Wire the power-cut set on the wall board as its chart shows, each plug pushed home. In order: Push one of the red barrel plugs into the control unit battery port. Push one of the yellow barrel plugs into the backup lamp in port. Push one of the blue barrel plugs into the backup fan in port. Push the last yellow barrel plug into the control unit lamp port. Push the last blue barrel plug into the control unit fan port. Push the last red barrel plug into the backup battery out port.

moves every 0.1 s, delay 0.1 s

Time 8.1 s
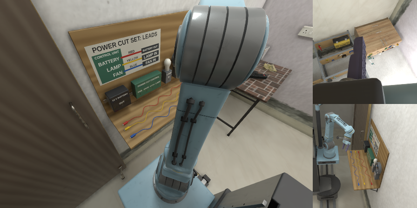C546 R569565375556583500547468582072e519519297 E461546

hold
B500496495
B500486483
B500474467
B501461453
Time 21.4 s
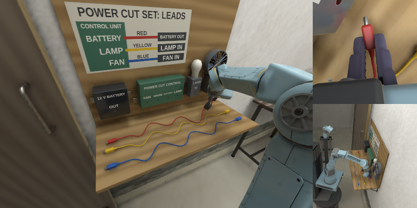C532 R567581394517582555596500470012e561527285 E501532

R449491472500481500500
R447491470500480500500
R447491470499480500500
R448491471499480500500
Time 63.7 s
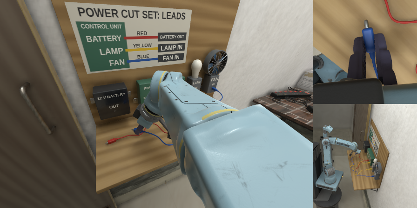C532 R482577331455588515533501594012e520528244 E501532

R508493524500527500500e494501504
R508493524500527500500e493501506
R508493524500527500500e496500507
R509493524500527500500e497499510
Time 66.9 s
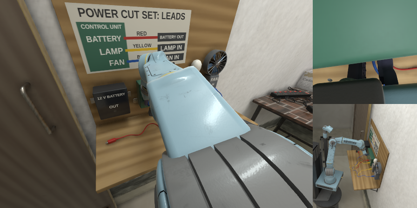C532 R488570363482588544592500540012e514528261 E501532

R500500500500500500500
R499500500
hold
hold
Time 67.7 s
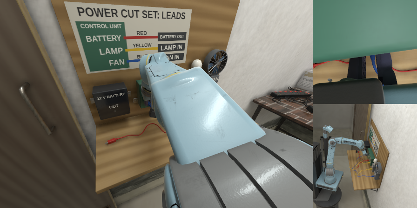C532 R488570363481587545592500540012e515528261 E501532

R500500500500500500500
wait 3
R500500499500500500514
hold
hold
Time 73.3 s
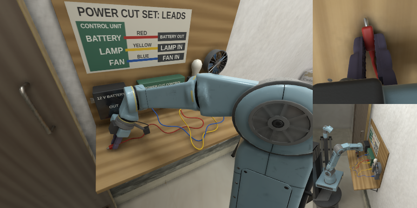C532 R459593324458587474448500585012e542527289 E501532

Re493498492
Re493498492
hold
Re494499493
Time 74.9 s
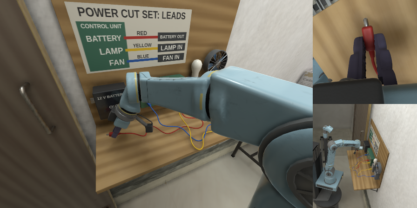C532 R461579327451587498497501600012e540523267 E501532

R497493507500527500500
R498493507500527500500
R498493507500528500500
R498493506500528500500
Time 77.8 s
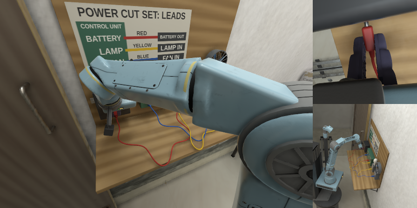C532 R458570344481588544592500539012e536524277 E501532

R496500508
R496500509
R495500510
R500500500500500500500
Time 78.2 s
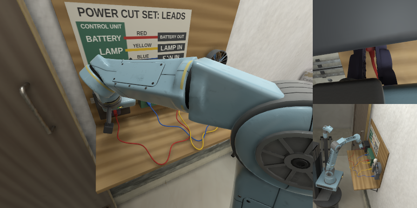C532 R457570345481588544592500539012e535525279 E501532

R500500500501499500500
hold
hold
hold
hold
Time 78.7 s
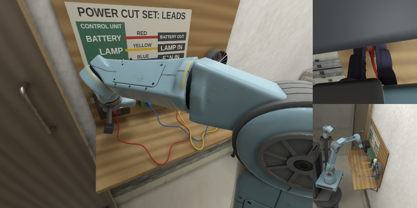C532 R457570345481588544592500540012e536525278 E501532

hold
R500500499
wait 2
R500500499500500501518
hold
R500500499500500500500
hold
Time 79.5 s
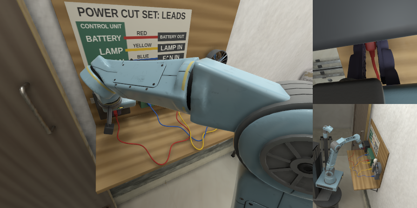C532 R457570344480587545592500540024e536524277 E501532

R500500500
hold
R501495496
R503485490500500499500
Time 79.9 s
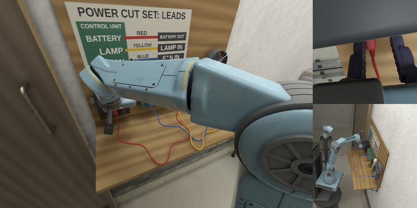C532 R457570344480587544592500540030e536524276 E501532

R506473482
R510465475
R513461471
R514461472
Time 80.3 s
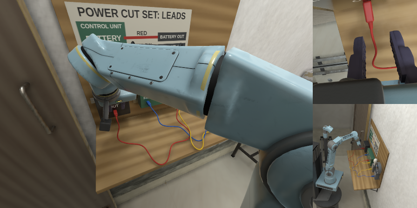C532 R462555334481587545592499540030e538523266 E501532

R512467477499500500500
R508477483
R504486490
hold
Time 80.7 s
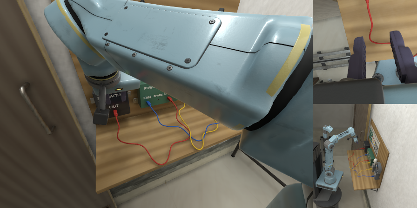C532 R465544326481588544592500540030e539523259 E501532

hold
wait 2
R501500500
hold
R500500500
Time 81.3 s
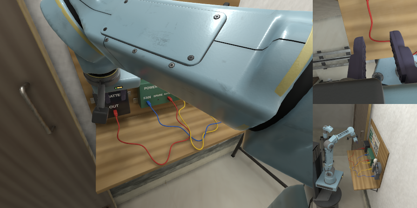C532 R466544326481588544592500540030e539523259 E501532

hold
hold
hold
hold
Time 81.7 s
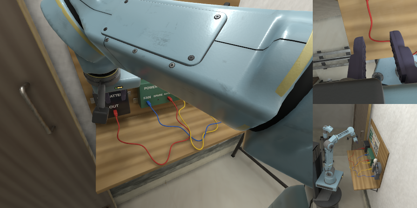C532 R466544326481588544592500540030e539523259 E501532

hold
hold
hold
hold
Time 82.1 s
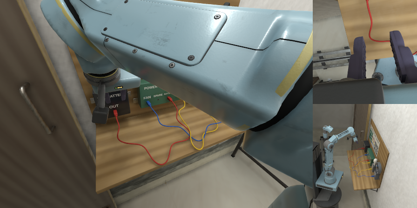C532 R466544326481588544592500540030e539523259 E501532

hold
hold
hold
hold
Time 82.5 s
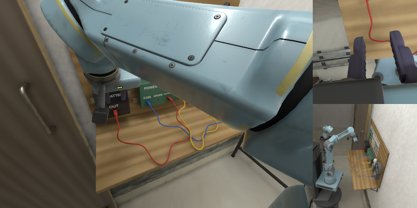C532 R466544326481588544592500540030e539523259 E501532

done
